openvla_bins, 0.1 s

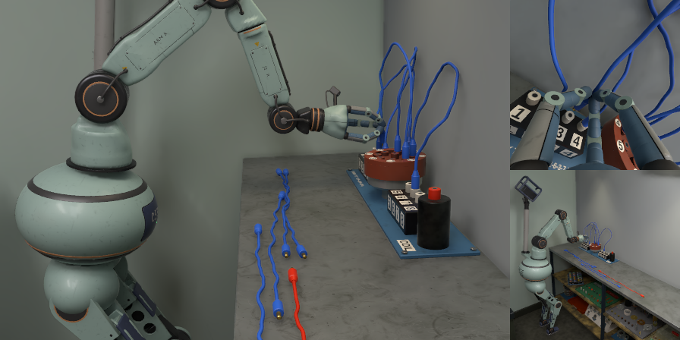R 318 -114 1485, 99 8 8, 7 12 -99, 1, tips 0 -14 146, 2 3 147, -7 3 143. Base. Camera 432, -5 -97 -25

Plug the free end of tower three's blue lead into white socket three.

128 130 128 126 127 132 11 128 128 128 128 128 128 128 128 128 128 128 128
